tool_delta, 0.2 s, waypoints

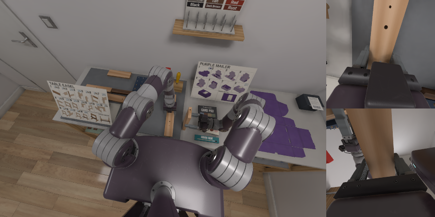R 154 742 309, -98 1 18, -18 0 -98, 70. L 57 881 418, 8 98 -16, -99 10 13, 60. Base. Head 10 62. Camera 926, 0 88 47, 100 0 0

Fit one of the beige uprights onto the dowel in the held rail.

R500500500500500500490 L498501512500500500490 B499500500 E501500
